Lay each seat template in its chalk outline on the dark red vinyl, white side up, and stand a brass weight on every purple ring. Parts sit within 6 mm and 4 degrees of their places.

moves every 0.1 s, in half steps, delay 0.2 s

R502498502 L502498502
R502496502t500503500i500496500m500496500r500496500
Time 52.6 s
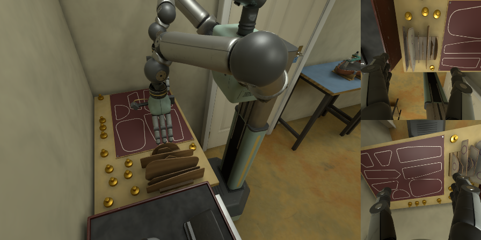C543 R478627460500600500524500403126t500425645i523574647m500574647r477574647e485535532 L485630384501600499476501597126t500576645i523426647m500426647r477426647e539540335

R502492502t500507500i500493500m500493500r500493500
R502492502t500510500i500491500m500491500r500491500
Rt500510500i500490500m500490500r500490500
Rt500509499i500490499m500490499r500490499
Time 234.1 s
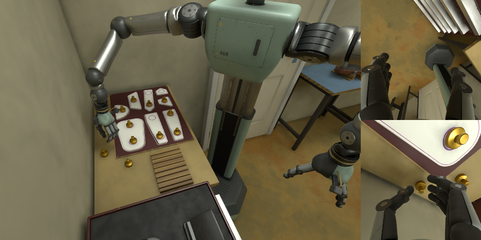C543 R407688415500598480590491457029t500476645i523522646m500522646r477523646e431578488 L609640328501600501414500551126t500576645i523426647m500426647r477426647e675548349

R495524492
R500508502
hold
R502498502
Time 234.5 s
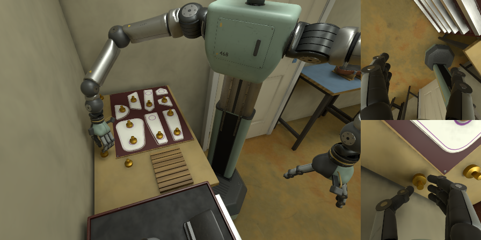C543 R405694410499598479590492457029t500476645i523522646m500522646r477523646e432582483 L609640328501600501414500551126t500576645i523426647m500426647r477426647e676548349

hold
hold
hold
R500498500
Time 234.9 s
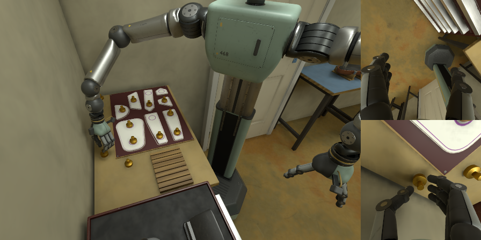C543 R405694410499598479590492457029t500476645i523522646m500522646r477523646e432582483 L609640328501600501414500551126t500576645i523426647m500426647r477426647e675548349

hold
hold
hold
R502514502t500503500i500497500m500497500r500497500
R500528502t500504500i500495500m500495500r500496500
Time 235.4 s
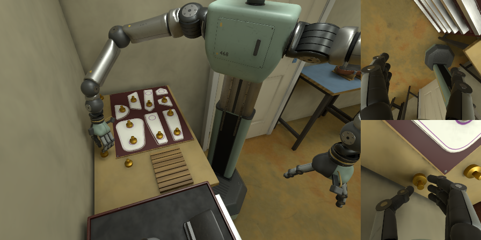C543 R405694410499598479590492457029t500476645i523522646m500522646r477523646e432582482 L609640328501600501414500551126t500576645i523426647m500426647r477426647e675548349

R500528502t500504500r500495500
R500516502t500504500i500495500m500495500r500495500
R502506502t500504500i500495500m500495500r500495500
Rt500504500i500495500m500495500r500495500
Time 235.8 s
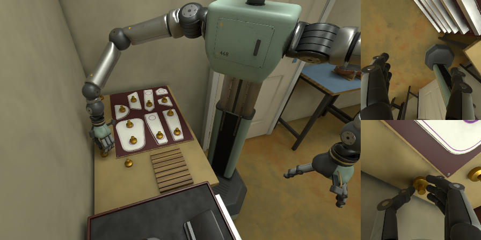C543 R405699410499598479590492457021t500479645i523518646m500518646r477519646e432585480 L609640328501600501414500551126t500576645i523426647m500426647r477426647e675548349

R502498502t500504500i500495500m500495500r500495500
Rt500504500i500495500m500495500r500495500
Rt500504500i500495500m500499500r500495500
Rt500504501i500495500m500501500r500495500
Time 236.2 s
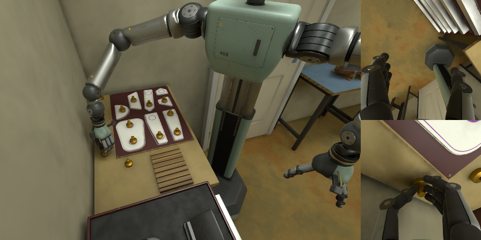C543 R405699410499598479590492457011t500484644i523512647m500513647r477513646e432585480 L609640328501600501414500551126t500576645i523426647m500426647r477426647e675548349

Rt500499500i500495500r500495500
Ri500495500r500495500
Rt500504498i500499499m500497499r500499499
Rt500510497i500498498m500494498r500497498
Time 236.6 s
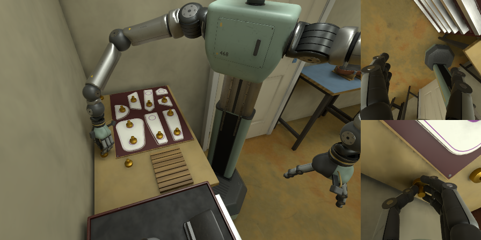C543 R405699410499598479590492457010t500486645i523507647m500513647r477508647e432585480 L609640328501600501414500551126t500576645i523426647m500426647r477426647e675548349

Rt500510497
Rt500509497i500498499m500494498r500496498
Rt500509496i500498499m500493497r500495497
Rt500510496i500497499m500491497r500494497
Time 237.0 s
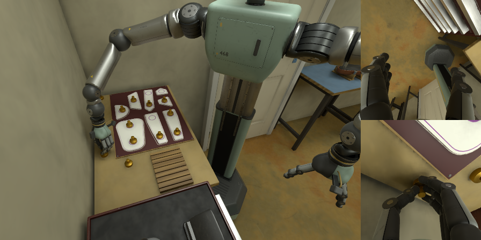C543 R405699410499598479590492457005t500489644i523504645m500512647r477507646e432585480 L609640328501600501414500551126t500576645i523426647m500426647r477426647e675548349

R502494502r500494497
R502490502t500510495i500498499r500493497
R500482502t500511495i500498499m500490496
R504470504
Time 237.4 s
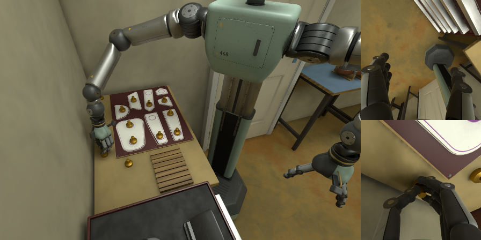C543 R405699410499598479590492457004t500490644i523502644m500511647r477506646e432585481 L609640328501600501414500551126t500576645i523426647m500426647r477426647e675548349

R518456522500494502500
R535446547500486500500t500512495i500499500m500489496r500492497
R553452573500474500500t500513493i500498499m500488495r500491496
R567468592502462500500t500514493i500498499
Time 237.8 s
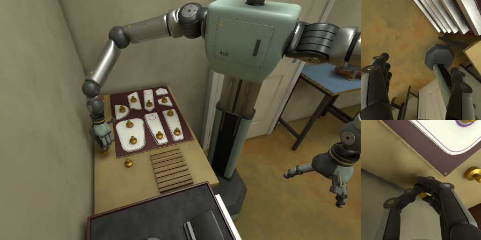C543 R407692413499598480591493460003t500491644i523500643m500511647r477506646e432579488 L609640328501600501414500551126t500576645i523426647m500426647r477426647e675548349

R572482600502456498500i500498499m500487495r500490496
R572488600502454498500t500514493
R574492599502454500500
R574494599504454500500
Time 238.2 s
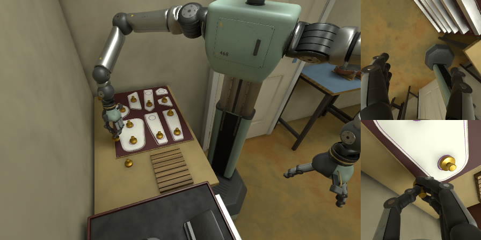C543 R421686432505598481599492487002t500491643i523498642m500511647r477506646e435569506 L609640328501600501414500551126t500576645i523426647m500426647r477426647e675548349

R574498599504452500500
R574500597502452500500
R572504600502454500500e524468540
R572508600504456500500e524472536
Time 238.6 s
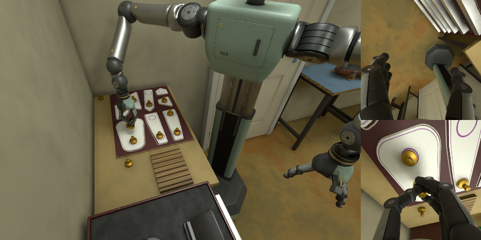C543 R437686454511598487597492523002t500491643i523498642m500511647r477505646e441560517 L609640328501600501414500551126t500576645i523426647m500426647r477426647e675548349

R571516596502460500500
R562524584502466500500
R542532556502480500500
R521534528
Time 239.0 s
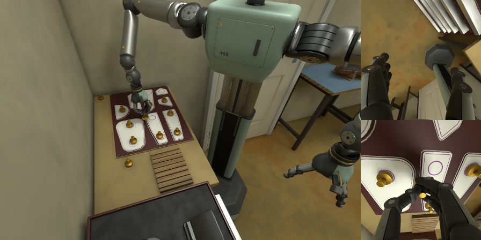C543 R453689475515599493585491552000t500492643i523498642m500510646r477506646e445555523 L609640328501600501414500551126t500576645i523426647m500426647r477426647e675548349

R507522509
hold
hold
hold
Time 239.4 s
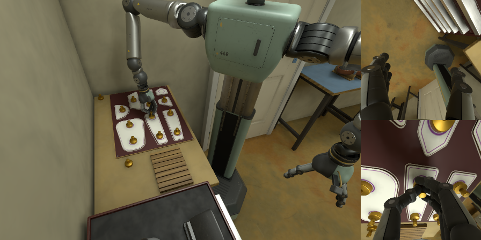C543 R457695480515599494582491557000t500492643i523498642m500510646r477506646e443557521 L609640328501600501414500551126t500576645i523426647m500426647r477426647e675548349

hold
hold
R498506500t500506497m500494497r500495498
R496512500t500499500m500499500r500499500
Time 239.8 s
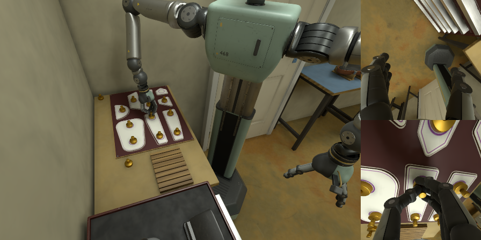C543 R457694481515599494582491556000t500492643i523498642m500510646r477506646e443557521 L609640328501600501414500551126t500576645i523426647m500426647r477426647e675548349

R500510502i500501500m500501500r500501500
R502506502
Rt500500499i500502500m500501499r500501499
Rt500499500m500501500r500501500
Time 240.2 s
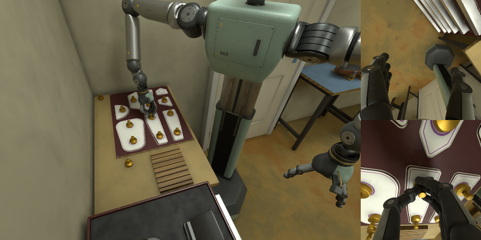C543 R456696480515599494582491556004t500490644i523498642m500511647r477507647e443558520 L609640328501600501414500551126t500576645i523426647m500426647r477426647e675548349

Rt500495500i500506501m500505500r500505500
R500496504t500489501i500515503m500509500r500512500
R502474502t500483501i500519504m500512500r500517500
R501450494t500488501i500516503m500507500r500512500
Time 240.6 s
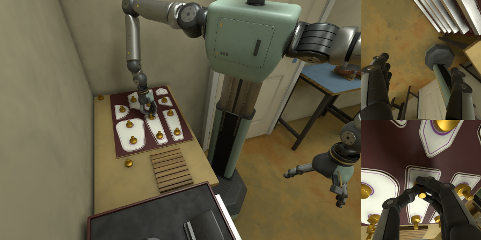C543 R456697480515599494582491556010t500487643i523502643m500515647r477511646e443558520 L609640328501600501414500551126t500576645i523426647m500426647r477426647e675548349

R494448460498496500500t500495500i500510501m500503500r500505500
R484460421498494500500
R478476396498492498500t500501500i500503500r500499500
R475488386500490498500
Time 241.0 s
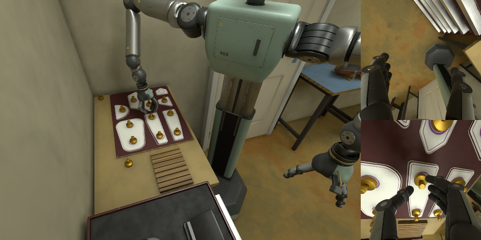C543 R455688475515599494581491558030t500475644i523520646m500523647r477524646e444555521 L609640328501600501414500551126t500576645i523426647m500426647r477426647e675548349

R473494384500488498500
R475496384498488498500
R477498386498490498500
R477498386498490500500e472548412
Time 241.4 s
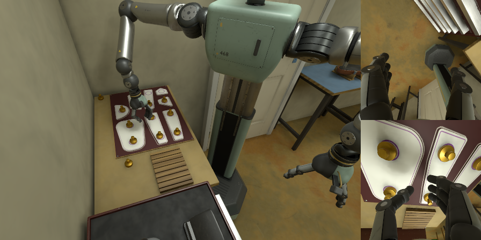C543 R449686450518598494577490564029t500476644i523522646m500523647r477523646e437567509 L609640328501600501414500551126t500576645i523426647m500426647r477426647e675548349

R477500386498488500500e477546406
R475502384498488500500e483544401
R477508386498490498500e490544398
R475508386498490498500e496538392
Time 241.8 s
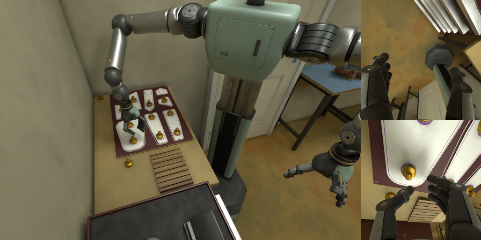C543 R444686424519598494571490570029t500476644i523522646m500523647r477523646e432578489 L609640328501600501414500551126t500576645i523426647m500426647r477426647e675548349

R478514392498490498500e502532389
R481520403498492500500
R488526437
R495530472
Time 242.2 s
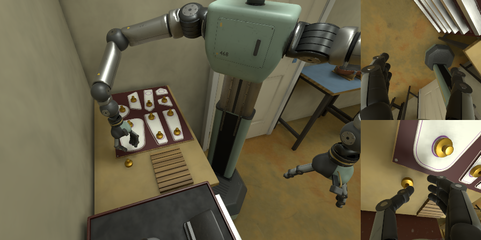C543 R439689400522597494565490575029t500476644i523522646m500523647r477523646e432585467 L609640328501600501414500551126t500576645i523426647m500426647r477426647e675548349

R498520496
hold
hold
hold
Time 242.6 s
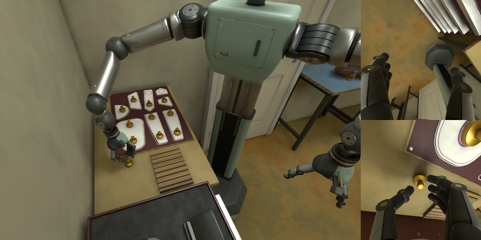C543 R437694394521598494565490576029t500476644i523522646m500523647r477523646e433588462 L609640328501600501414500551126t500576645i523426647m500426647r477426647e676548349

R502500500
hold
R500506502500498500500t500502500i500498500m500497500r500497500
R500520502t500504500i500496500m500495500r500496500
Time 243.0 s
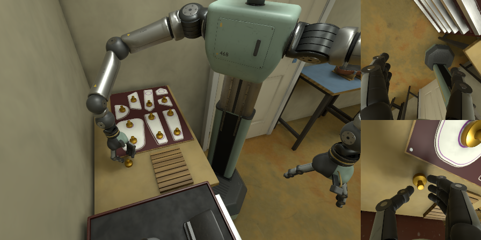C543 R437694394521598494565491576029t500476644i523522646m500523647r477523646e433588462 L609640328501600501414500551126t500576645i523426647m500426647r477426647e676548349

R500528500m500495500r500496500
R500522500t500504500i500496500m500495500r500496500
R500512502t500504500i500496500m500495500r500496500
Ri500496500m500495500r500496500
